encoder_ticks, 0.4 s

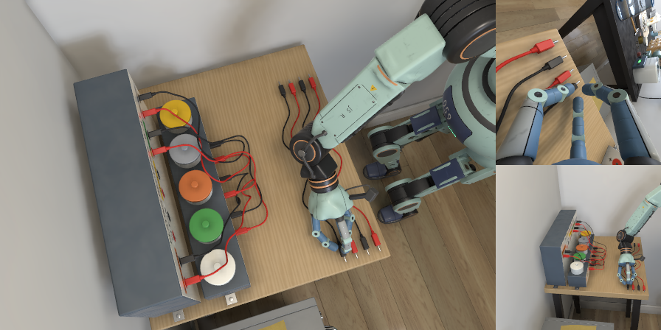R joints -9 39 99 -116 -56 100, 450 270 36, -13 75 -64, 80 46 38, 15, tips 0 -16 147, 13 8 146, -14 8 147. Torso joints 229. Camera 668 385 1026, -6 -33 -94, -97 22 -2
1947,2493,3176,731,1410,3182,15,0,-16,147,13,8,146,-14,8,147,229

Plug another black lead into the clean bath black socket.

1942,2505,3208,811,1460,3148,13,0,-14,146,11,6,145,-10,6,145,229
